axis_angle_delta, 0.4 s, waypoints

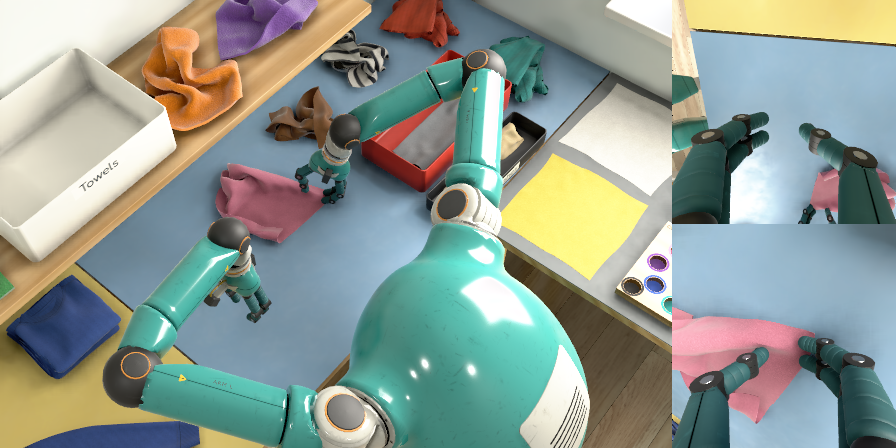R 483 -328 24, 31 11 -95, -90 -29 -32, 32, tips 0 -25 145, 12 23 147, -12 24 146. L 415 47 141, 1 0 -100, 98 -17 1, 33, tips 0 25 146, 12 -25 147, -12 -24 147. Base. Camera -207 657 1614, 31 -48 -82, -87 -50 -4

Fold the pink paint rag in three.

right position: -2.0 0.0 -0.1; rotation: 0.07 0.07 -0.99 5.7; gripper: 3.6; thumb: 0.0 0.1 0.0; index: 0.0 0.6 0.1; middle: 0.0 0.1 0.0
left position: 0.0 0.0 0.0; gripper: 3.2; index: 0.0 0.0 0.0; middle: 0.0 0.1 0.0
base: 0.0 0.0 0.0
